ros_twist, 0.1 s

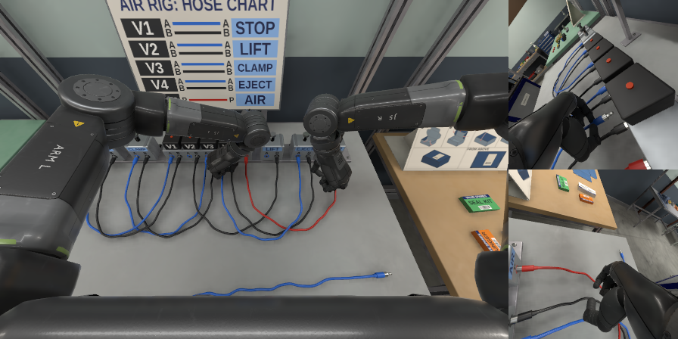R 369 -201 949, 13 16 -98, -63 -75 -21, 9, tips 17 30 106, 17 65 108, 7 43 74, -10 40 66, -22 39 59. L 432 103 894, -3 0 -100, 8 -100 0, 0, tips 18 -38 106, 19 -54 108, 6 -45 63, -10 -43 56, -22 -41 51. Base. Head 0 54. Camera 71 -1 1426, 58 0 -82, 0 -100 0

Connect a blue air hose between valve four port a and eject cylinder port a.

right_twist: {linear: {x: 0.000, y: 0.004, z: -0.001}, angular: {x: 0.00, y: 0.00, z: 0.00}}
right_gripper: {position: 0.010}
right_thumb: {thumb_x: 0.000, thumb_y: 0.000, thumb_z: 0.000}
right_index: {index_x: 0.000, index_y: 0.000, index_z: 0.000}
right_middle: {middle_x: 0.000, middle_y: 0.000, middle_z: 0.000}
right_ring: {ring_x: 0.000, ring_y: 0.000, ring_z: 0.000}
right_little: {little_x: 0.000, little_y: 0.000, little_z: 0.000}
left_twist: {linear: {x: 0.040, y: 0.006, z: -0.013}, angular: {x: 0.01, y: 0.02, z: -0.08}}
left_gripper: {position: 0.001}
left_thumb: {thumb_x: 0.000, thumb_y: 0.000, thumb_z: 0.000}
left_index: {index_x: 0.000, index_y: 0.000, index_z: 0.000}
left_middle: {middle_x: 0.000, middle_y: 0.000, middle_z: 0.000}
left_ring: {ring_x: 0.000, ring_y: 0.000, ring_z: 0.000}
left_little: {little_x: 0.000, little_y: 0.000, little_z: 0.000}
cmd_vel: {linear: {x: 0.000, y: 0.000}, angular: {z: 0.00}}
head: {pan: 0.00, tilt: 0.00}
